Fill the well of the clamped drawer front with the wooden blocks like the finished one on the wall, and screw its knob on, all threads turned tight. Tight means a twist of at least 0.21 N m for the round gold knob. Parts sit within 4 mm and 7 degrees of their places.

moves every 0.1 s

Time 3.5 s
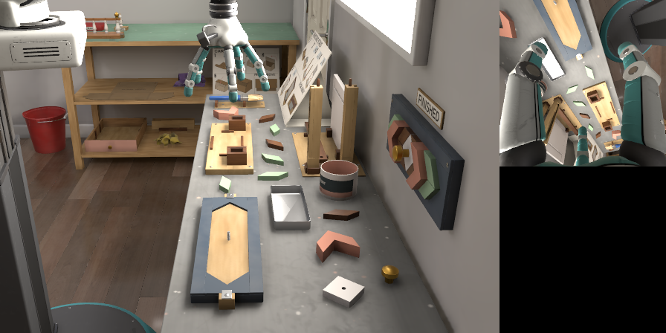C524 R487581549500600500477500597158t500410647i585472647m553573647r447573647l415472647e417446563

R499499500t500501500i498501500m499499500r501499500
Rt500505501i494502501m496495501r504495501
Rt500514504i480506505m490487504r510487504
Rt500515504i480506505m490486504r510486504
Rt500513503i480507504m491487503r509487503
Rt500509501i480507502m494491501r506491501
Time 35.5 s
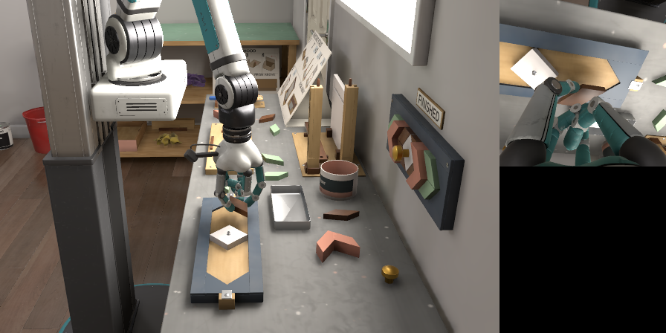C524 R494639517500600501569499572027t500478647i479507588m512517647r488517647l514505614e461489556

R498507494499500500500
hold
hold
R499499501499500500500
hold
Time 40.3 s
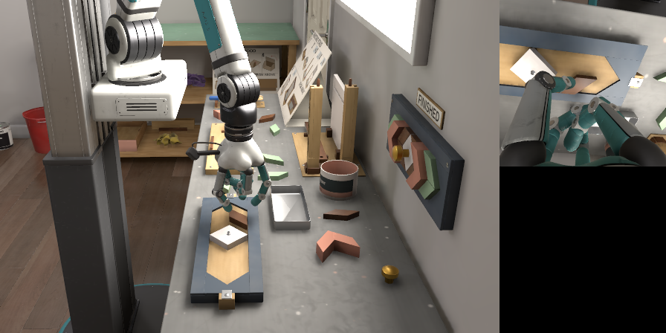C524 R496638520500600500574500568049t500468647i479507587m519526647r481526647l514505612e461488558

R513497542500512500500
R516499551500515500500l506501486
R517500556501517500500
R518499558501518499500
R518499558501518499500
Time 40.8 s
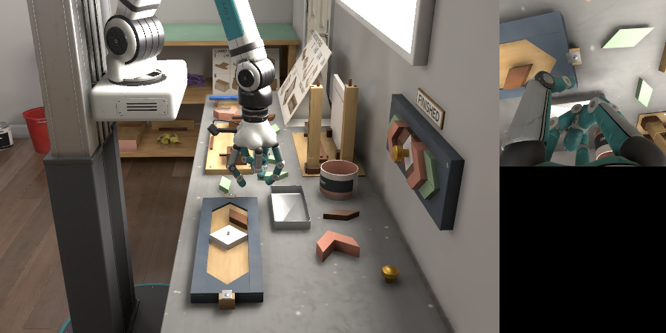C524 R504638546500600500589500546049t500468647i479507587m519526647r481527647l514505611e465485571

R518499558501518499500
R517500559501518500500
R517500559501518500500
R517500558501518500500
R515499559501518499500
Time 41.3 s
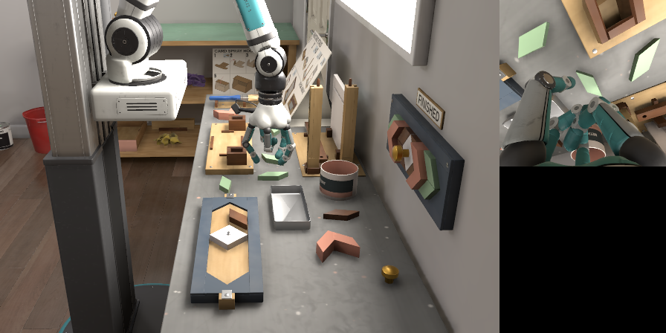C524 R515638580500600499599500511049t500468647i479507587m519526647r481527647l514505611e469484586

R513499559501518499500
R511499560501518500500
R510500560502518500500
R507500560502518499500
R505499560501518499500
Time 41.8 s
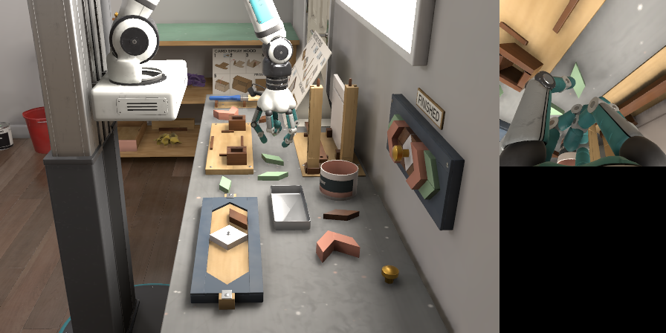C524 R520638613500600499597500477049t500468647i479507587m519526647r481527647l514505611e472485601

R503499560501518500500
R501499561501518500500
R499499561501518500500
R497499560502517500500
R496499560502517500500
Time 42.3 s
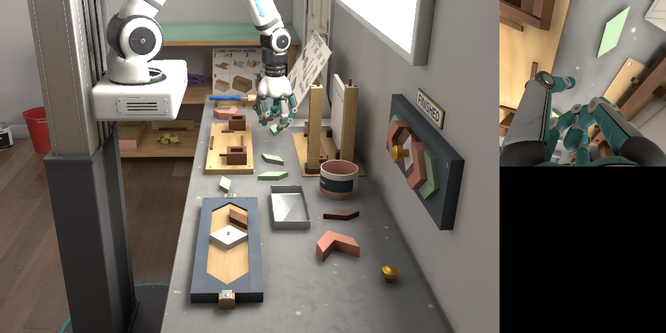C524 R520638643500600499586499450049t500468647i479507587m519526647r481527647l514505611e472489617

R495499560501518500500
R496499561501518500500
R496499560501518500500
R495499560501518500500
R495500559501517500500
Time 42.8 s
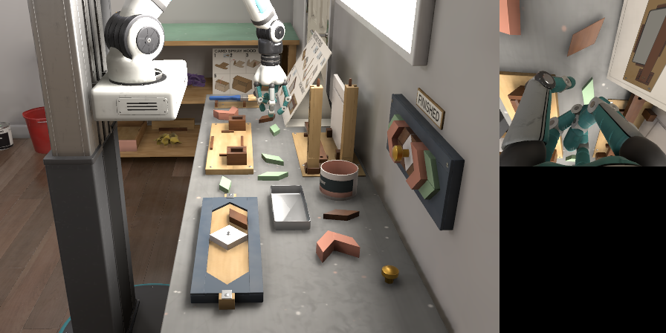C524 R518638679500600499563499422049t500468647i479507587m519526647r481527647l514505611e471495633

R495501553501516500500
R496503544501513500500
R497507528501508500500
R499510513501504500500
R499507504501502500500
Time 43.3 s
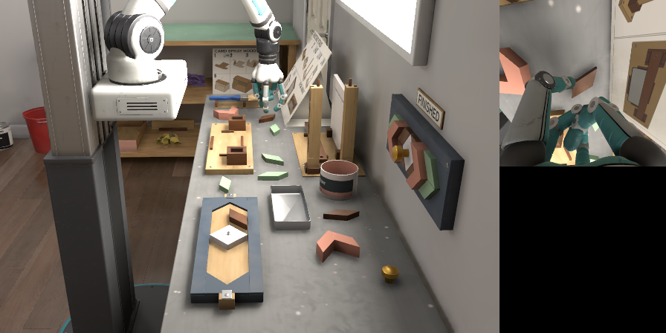C524 R516642696500600499548500413049t500468647i479507587m519526647r481527647l514505611e472503644

hold
hold
hold
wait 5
R499498498
hold
